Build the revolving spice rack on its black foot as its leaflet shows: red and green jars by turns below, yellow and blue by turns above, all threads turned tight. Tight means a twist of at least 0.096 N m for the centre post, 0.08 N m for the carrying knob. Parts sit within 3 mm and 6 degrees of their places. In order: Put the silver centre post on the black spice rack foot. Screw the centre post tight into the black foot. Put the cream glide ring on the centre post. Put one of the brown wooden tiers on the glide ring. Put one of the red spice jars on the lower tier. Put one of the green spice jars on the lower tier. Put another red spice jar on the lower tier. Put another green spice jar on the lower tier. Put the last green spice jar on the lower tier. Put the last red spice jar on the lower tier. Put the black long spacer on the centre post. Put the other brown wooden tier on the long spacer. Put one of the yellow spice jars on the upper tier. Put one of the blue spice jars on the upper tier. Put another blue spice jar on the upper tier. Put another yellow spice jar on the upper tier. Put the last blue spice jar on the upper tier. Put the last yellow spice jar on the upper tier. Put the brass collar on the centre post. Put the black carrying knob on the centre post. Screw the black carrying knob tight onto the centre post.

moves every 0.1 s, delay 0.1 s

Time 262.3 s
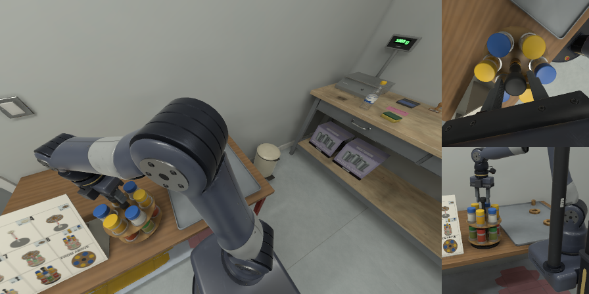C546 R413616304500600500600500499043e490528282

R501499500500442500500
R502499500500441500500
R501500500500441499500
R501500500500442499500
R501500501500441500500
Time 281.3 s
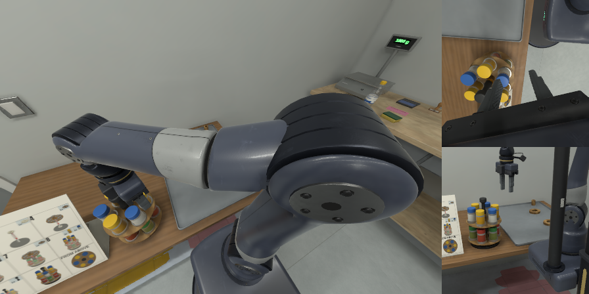C546 R448596294499600500574501432060e528522270

R513499496
hold
hold
hold
hold
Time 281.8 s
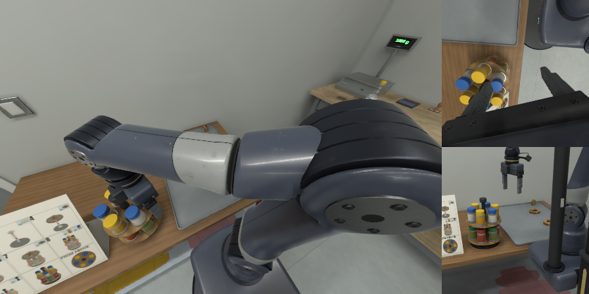C546 R451596293500600500574500432090e532522269

hold
hold
hold
R500500501
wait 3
R490502504
R478504507
R466507511
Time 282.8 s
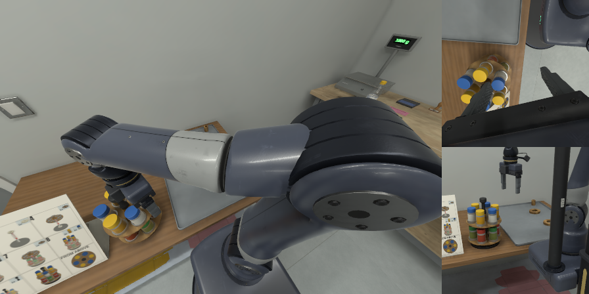C546 R447597294500600500574500432090e526522271

R457509513
R452511515
R452511515
R457510514
R464510512500500501460
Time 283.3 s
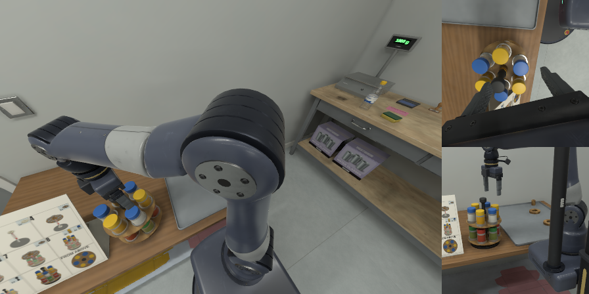C546 R422603302501600500574500432090e501525279

R474509508
R483509505
R492505503
hold
R501499500
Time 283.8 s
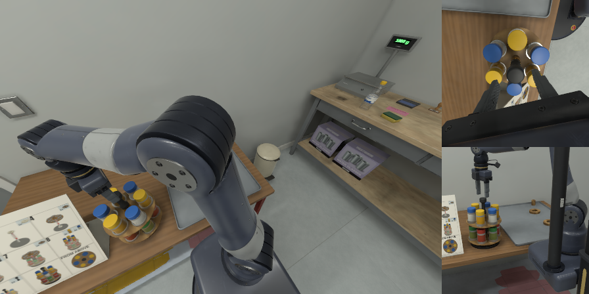C546 R413607304500600500574500432052e493527281

hold
R501500500
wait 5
R502499500
hold
R502499500
hold
hold
R501510500
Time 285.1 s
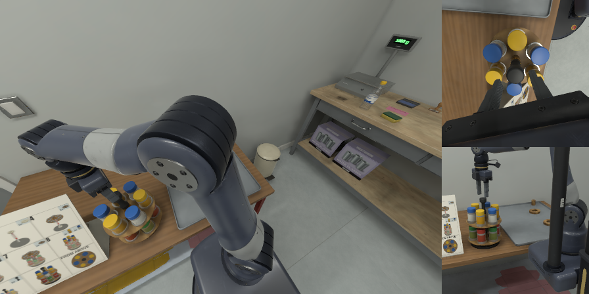C546 R413607304500600500574500432050e493527281

R501521500
R500521500
R501515500
R501508500
hold
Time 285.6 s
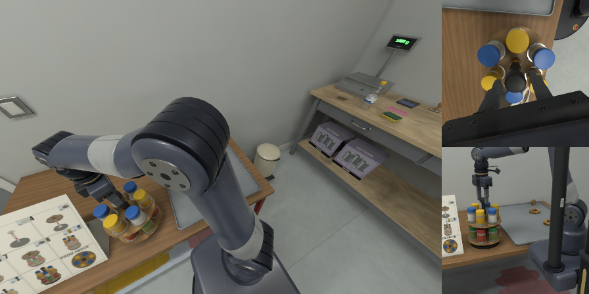C546 R413615304500600500574500432050e490528282

hold
R502499500500500500478
hold
R501499501
hold
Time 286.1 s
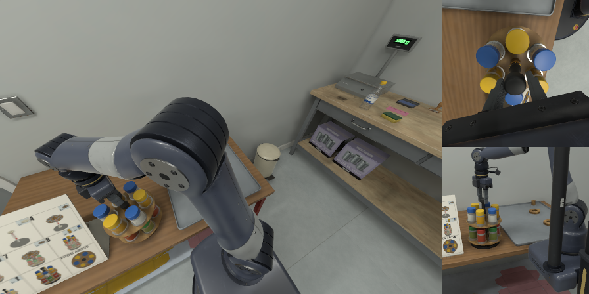C546 R413616304500600500574500432035e490528282

hold
hold
R501499500500502500490
R501499500500504500500
R501499500500505500500
R501499500500500500500
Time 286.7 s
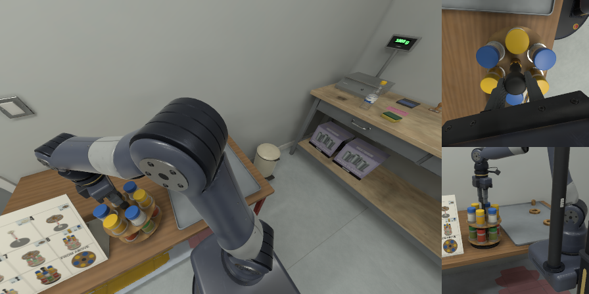C546 R413616304500600500572500431034e490528282

hold
hold
hold
hold
R501499500500500500516
hold
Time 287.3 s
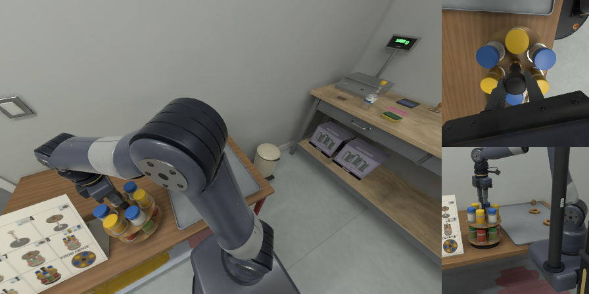C546 R413616304500600500573500431039e490528282

hold
hold
hold
hold
R502489501
R502478501
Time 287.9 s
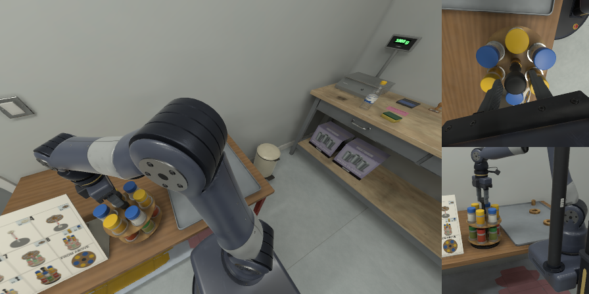C546 R413614304500600500573500431050e491528282

R502471500
R503469499
R510472497
R521477494
R533485491
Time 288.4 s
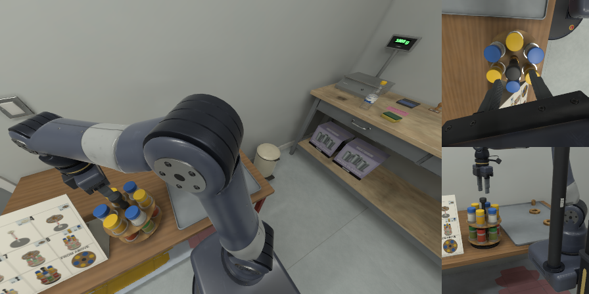C546 R418599303500600500573500431050e498526279

R541491488
R545494487
R545496487
R545497487
R543497488500500500540
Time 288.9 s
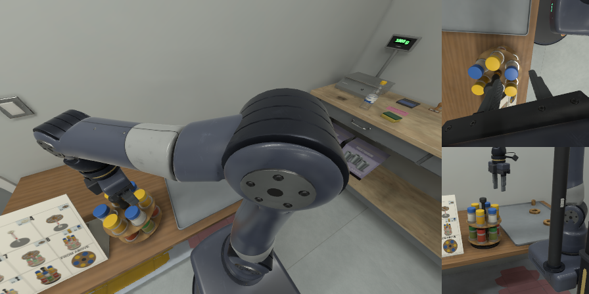C546 R441596296500600500573500431050e521522273

R534497490
R525498493
R514499496
hold
hold
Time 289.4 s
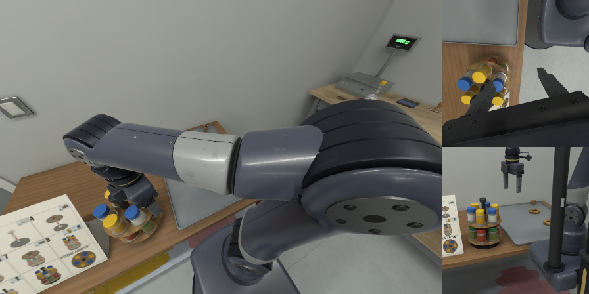C546 R452596293500600500573500431089e532522269

hold
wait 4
R500500501
hold
hold
hold
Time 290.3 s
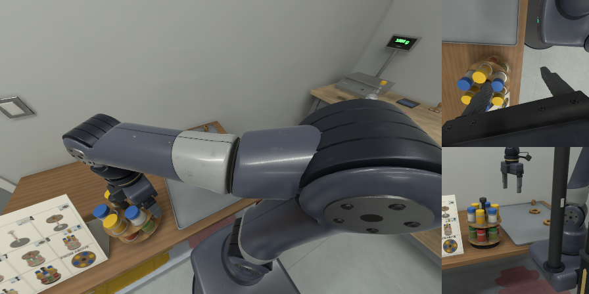C546 R451596293500600500573500431090e532522269

hold
hold
hold
hold
hold
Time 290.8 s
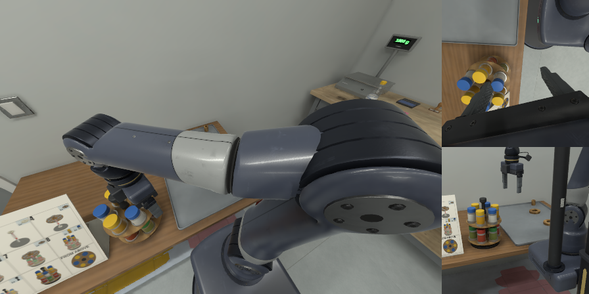C546 R451596293500600500573500431090e532522269

hold
hold
hold
hold
hold
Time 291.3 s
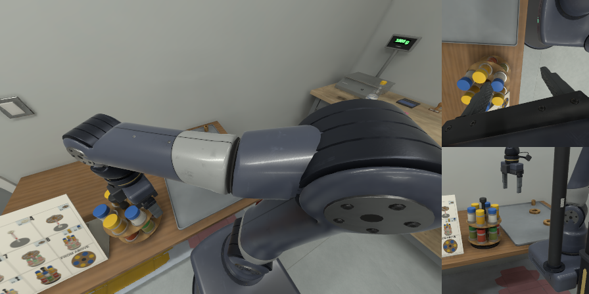C546 R451596293500600500573500431090e532522269

done
